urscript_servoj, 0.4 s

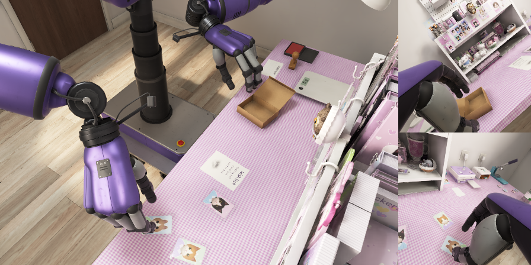R joints 8 100 -28 126 38 -56 116, 620 -691 94, 22 18 -96, 61 -79 -1, 31, tips 26 42 217, 27 122 219, 11 76 130, -17 70 116, -37 68 105. L joints 73 12 -106 127 -4 -104 99, 579 -85 90, 48 -11 -87, -85 19 -49, 83, tips 26 -28 218, 41 -137 219, 11 -136 219, -17 -70 115, -37 -69 104. Torso joints 410. Camera 912 -894 816, -35 54 -76, 84 55 0
servoj([0.1441, 1.7394, -0.4881, 2.2050, 0.6708, -0.9821, 2.0247]) # right
rq_move(208) # right
set_thumb([0.026, 0.042, 0.217]) # right
set_index([0.027, 0.122, 0.219]) # right
set_middle([0.011, 0.076, 0.130]) # right
set_ring([-0.017, 0.070, 0.116]) # right
set_little([-0.037, 0.068, 0.105]) # right
servoj([1.2691, 0.2011, -1.8466, 2.2202, -0.0757, -1.8175, 1.7266]) # left
rq_move(129) # left
set_thumb([0.026, -0.028, 0.218]) # left
set_index([0.041, -0.137, 0.219]) # left
set_middle([0.011, -0.136, 0.219]) # left
set_ring([-0.017, -0.070, 0.115]) # left
set_little([-0.037, -0.069, 0.104]) # left
set_torso([0.410])

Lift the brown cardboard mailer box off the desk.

servoj([0.1133, 1.6895, -0.5082, 2.1851, 0.5957, -0.9995, 2.0873]) # right
rq_move(207) # right
set_thumb([0.026, 0.041, 0.217]) # right
set_middle([0.011, 0.076, 0.131]) # right
servoj([1.2458, 0.1964, -1.8699, 2.1789, -0.1140, -1.7798, 1.7296]) # left
set_thumb([0.026, -0.027, 0.218]) # left
set_index([0.041, -0.136, 0.219]) # left
set_middle([0.011, -0.137, 0.219]) # left
set_ring([-0.017, -0.070, 0.116]) # left
set_little([-0.037, -0.068, 0.104]) # left
